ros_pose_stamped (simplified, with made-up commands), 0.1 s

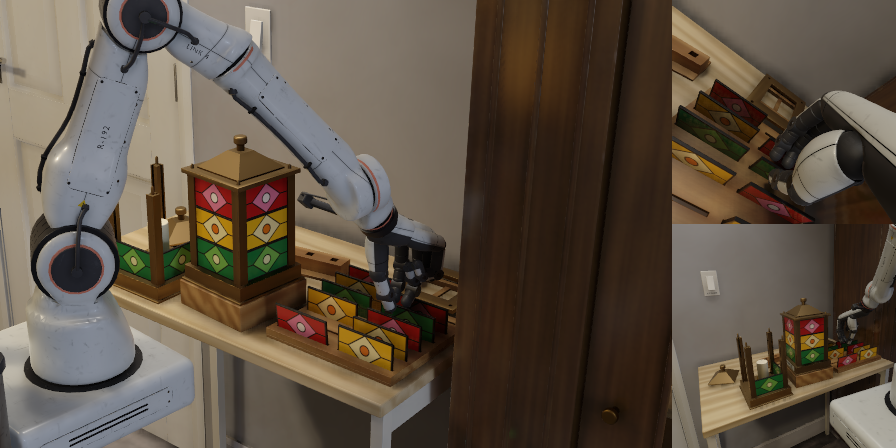R 566 -175 76, 6 1 -100, 99 9 6, 10, tips 21 51 176, 34 82 178, 9 82 178, -14 57 94, -30 56 84. Base. Camera -649 -1172 850, 68 63 -38, 69 -73 1
pose: {position: {x: 0.5661, y: -0.1751, z: 0.0760}, orientation: {x: 0.673, y: 0.739, z: 0.022, w: 0.019}}
gripper: {position: 0.0098}
thumb: {thumb_x: 0.0215, thumb_y: 0.0507, thumb_z: 0.1763}
index: {index_x: 0.0335, index_y: 0.0817, index_z: 0.1778}
middle: {middle_x: 0.0090, middle_y: 0.0819, middle_z: 0.1776}
ring: {ring_x: -0.0137, ring_y: 0.0570, ring_z: 0.0941}
little: {little_x: -0.0299, little_y: 0.0559, little_z: 0.0844}
base: {forward: 0.0000, left: 0.0000, turn_left: 0.000}

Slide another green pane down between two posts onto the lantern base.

pose: {position: {x: 0.5663, y: -0.1753, z: 0.0658}, orientation: {x: 0.673, y: 0.739, z: 0.023, w: 0.020}}
gripper: {position: 0.0103}
thumb: {thumb_x: 0.0213, thumb_y: 0.0502, thumb_z: 0.1765}
index: {index_x: 0.0332, index_y: 0.0818, index_z: 0.1780}
middle: {middle_x: 0.0090, middle_y: 0.0825, middle_z: 0.1778}
ring: {ring_x: -0.0143, ring_y: 0.0569, ring_z: 0.0939}
little: {little_x: -0.0302, little_y: 0.0560, little_z: 0.0848}
base: {forward: 0.0000, left: -0.0001, turn_left: 0.000}
